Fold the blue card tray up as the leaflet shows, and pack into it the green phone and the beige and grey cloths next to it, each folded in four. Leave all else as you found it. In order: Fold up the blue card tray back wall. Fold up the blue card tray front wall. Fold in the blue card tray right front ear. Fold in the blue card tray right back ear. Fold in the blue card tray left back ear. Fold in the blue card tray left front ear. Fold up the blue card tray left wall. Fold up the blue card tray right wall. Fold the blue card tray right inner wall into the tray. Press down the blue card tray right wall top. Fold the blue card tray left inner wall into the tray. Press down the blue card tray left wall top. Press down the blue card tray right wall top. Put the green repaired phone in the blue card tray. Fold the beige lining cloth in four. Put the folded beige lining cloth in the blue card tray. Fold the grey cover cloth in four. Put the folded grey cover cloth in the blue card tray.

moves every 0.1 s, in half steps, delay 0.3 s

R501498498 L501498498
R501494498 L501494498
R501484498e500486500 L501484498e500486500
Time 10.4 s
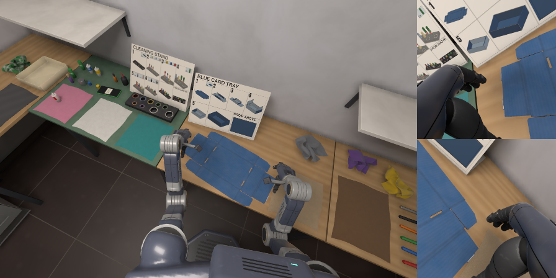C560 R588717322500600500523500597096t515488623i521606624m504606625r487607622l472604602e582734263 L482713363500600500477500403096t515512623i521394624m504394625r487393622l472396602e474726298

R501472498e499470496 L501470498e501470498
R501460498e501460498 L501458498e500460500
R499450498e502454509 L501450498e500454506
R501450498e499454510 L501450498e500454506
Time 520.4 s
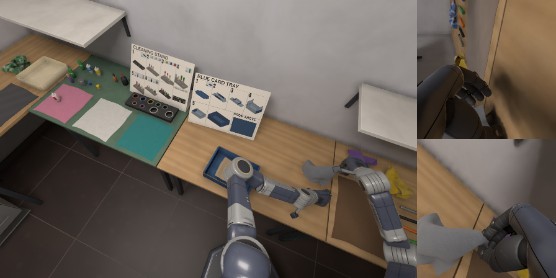C560 R661701326515599503540491591000t515544623i521557626m504555625r488550622l473553610e679692243 L646740312534571562412500548046t515484625i521423625m504422625r487423622l472420609e535676314

hold
L504498495500496500500t500499500m500501500l500501500
L510498488500490500500r500501500l500502500
L517498484502480501500t500494500i500503500m500502500
L522498482502474501500t500497500m500503500r500502500l500502500
L529496480502470499500t500493499i500503500
L530494482504466499500t500499500i500502500m500503500r500503500l500503500
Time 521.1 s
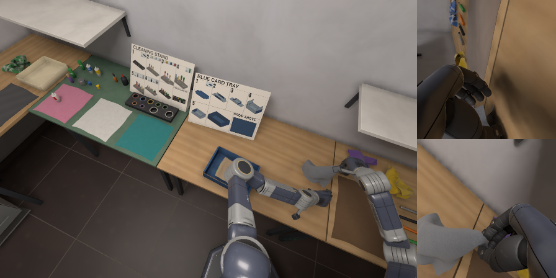C560 R661701326515599503540491591000t515544623i521557626m504555625r488550622l473553610e679692243 L647740310530571564410499543045t515483625i521423625m504423625r487423622l472421609e539681313

L529494486504464499500t500496500i500502500m500501500
L526492489504464499500t500501500i500501500r500503500l500503500
L525494493504466499500t500496499i500503499m500502499
L525494495502466499500t500499500i500503500m500504500r500503500l500503500
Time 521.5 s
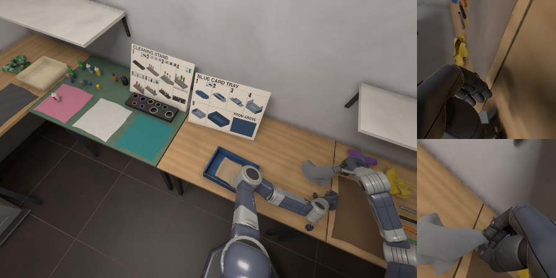C560 R661701326515599503540491591000t515544623i521557626m504555625r488550622l473553609e679692243 L652739307516570570403499524036t515478624i521427625m504426625r487425622l472423609e548687309

L525492501502464499500t500495499m500501500e567494464
L525492508502464501500t500499500m500502500r500503500l500503500
L525492514502466501500t500497500i500501500
R496498499 L520496518502468501500t501491498i500504499m500503499
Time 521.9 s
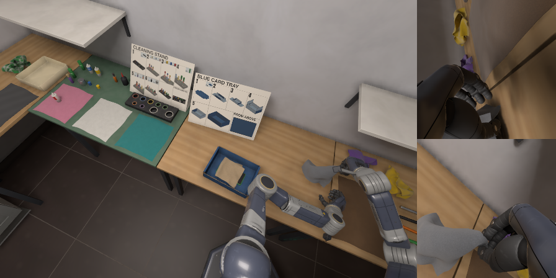C560 R661701326515599503540491591000t515544623i521557626m504555625r488550622l473553609e679692243 L658738306494568573400499493031t515475624i521430625m504429625r488429622l472427609e567689299

L506496527502474499500t500499500i500502500m500501500
L493496536502484499500t500494498i500505499m500502499
L482498540t499506502i500498501m500500501
L473500540500498500500
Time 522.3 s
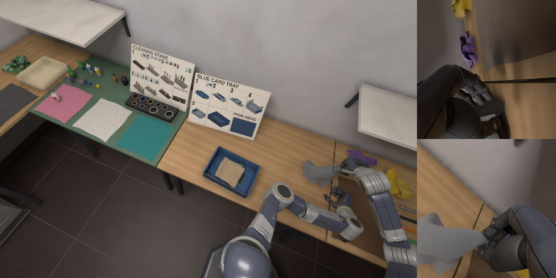C560 R661701326515599503540491591000t515544623i521557626m504555625r488550622l473553610e679692243 L663737310475567569405498467023t516469623i521433625m504431625r488431622l472429609e578688291

L478500531
L488500519i500499500
L494500507t500501500
hold
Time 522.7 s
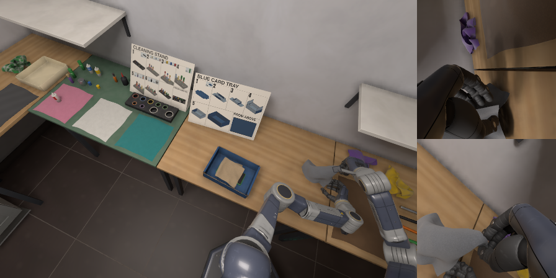C560 R660701326515599503540491591000t515544623i521557626m504555625r488550622l473553610e679692243 L659737319471567568407499462027t515473625i521432626m504431625r488431622l472429609e574688295

hold
hold
hold
hold
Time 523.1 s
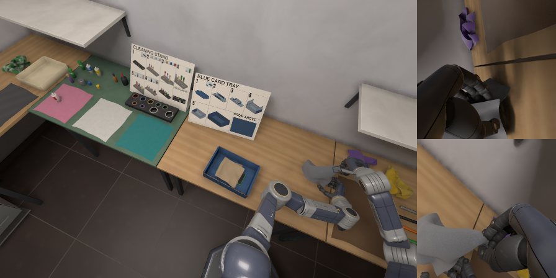C560 R661701326515599503540491591000t515544623i521557626m504555625r488550622l473553610e679692243 L658737320471567568407499462029t515475625i521431625m504431626r488431622l472429609e573688295

L496498501
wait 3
L496496501t501497500i500501500m500501500r500504500l500504500
L495494503t501491498i500504499m500502499r500506500l500506500
L495492503t500494500i500505500m500506500
Li500505500
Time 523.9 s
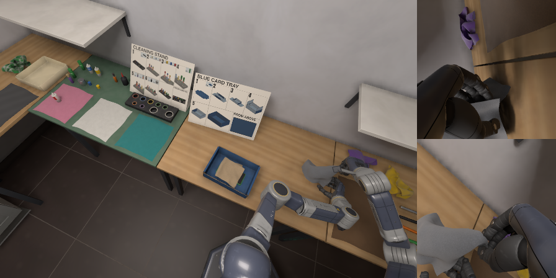C560 R661701326515599503540491591000t515544623i521557626m504555625r488550622l473553609e679692243 L658737321471567568407499462028t515474625i521432625m504431626r488432622l472430609e573688295

Lm500504500
Lt500494498i500503499r500504500l500505500
Lt500499500i500501500m500501500r500501500l500501500
Lt500498500i500503500m500503500r500502500l500502500
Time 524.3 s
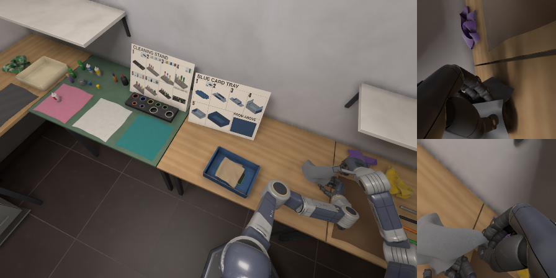C560 R661701326515599503540491591000t515544623i521557626m504555625r488550622l473553609e679692243 L657737321471567568407499462017t515469625i521437625m504437625r488437622l472435609e572688296

Lt500498500i500501500m500501500r500503500l501503500
Lt500499500i500502500m500503500r500501500l501501500
Lt501495498i500502499m500502499r500505500l500504500
Lt500499500i500502500m500503500r500502500l500501500
Lt500498500i500501500m500501500r500504499l500503500
Lt500493498i500503499m500501499l500502500
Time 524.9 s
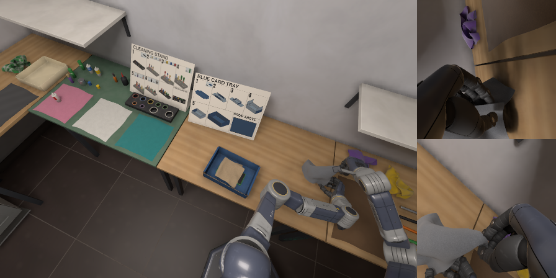C560 R661701326515599503540491591000t515544623i521557626m504555625r488550622l473553609e679692243 L657736321471567568407499462010t515465624i521440625m504440625r488441622l473439609e572688296

Lt500500501i500501501m500502500r500499500l500499500
Lt500498500i500501500m500501500r500502500l500502500
Lt501493498i500504499m500503500
Lt500499500i500501500m499500500r500503500l500503500
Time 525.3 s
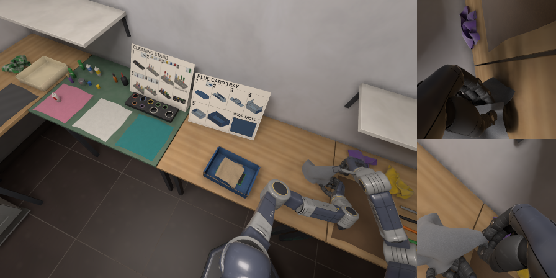C560 R661701326515599503540491591000t515544623i521557626m504555625r488550622l473553610e679692243 L657737321471567568407499462002t515460623i521443624m504442624r488445621l472442609e572688296

L496496499t500496498i500503499m500501499r500502500l500503500
Lt499500502i500502501m500504501r500505500l500506500
Li500503501r500505500
L498498499i500503500r500505500l500505500
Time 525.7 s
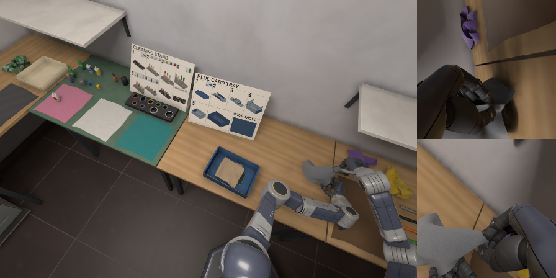C560 R661701326515599503540491591000t515544623i521557626m504555625r488550622l473553610e679692243 L657736321471567568407499462000t516458623i521444625m504444625r488446622l472444609e572688296

Lt500495500i500506499m500506499
Lt500494499i500507499m500507499
Lt500493499
Lt500495498i499505498m500503498
